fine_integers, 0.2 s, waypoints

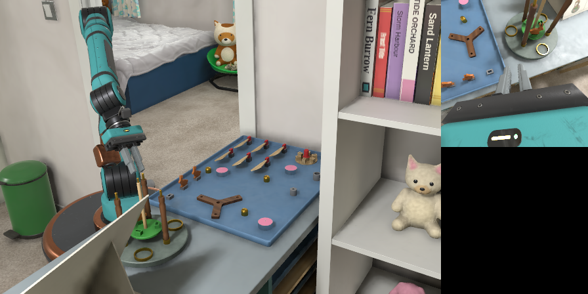R 423 -282 900, 62 -31 -72, -24 -95 20, 16. Camera 1265 -1148 1494, -49 76 -42, 85 52 -6
42288,-28152,89953,26746,-2285,10125,1595

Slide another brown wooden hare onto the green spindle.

43424,-20686,89053,27190,-831,10336,2699
